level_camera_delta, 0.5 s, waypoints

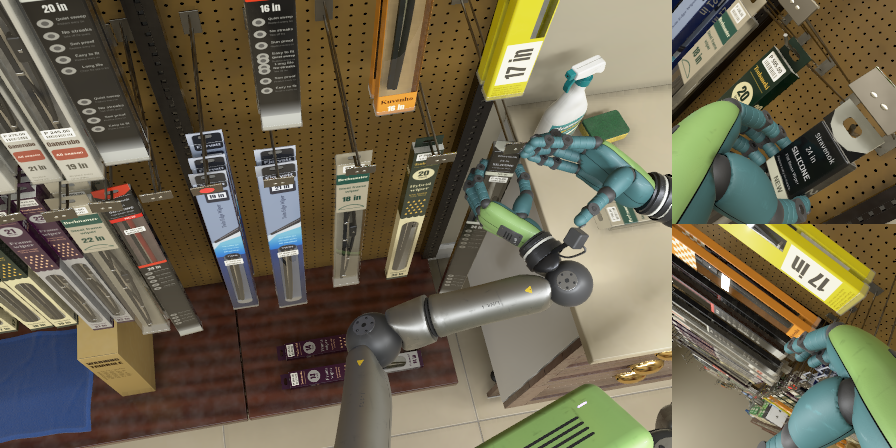R 301 775 440, -89 -17 -43, -42 -10 90, 96, tips 15 -12 123, 21 106 124, 4 106 125, -13 107 122, -28 104 102. L 295 1008 592, 8 5 99, 100 1 -9, 45, tips 15 -17 124, 21 -76 125, 4 -77 125, -13 -76 122, -27 -75 109. Camera 2260, 1 90 44, 100 -2 0

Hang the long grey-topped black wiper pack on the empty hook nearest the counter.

R500500500 L494504540499487501485t501490499i500506499m500502500r500501499l500500500
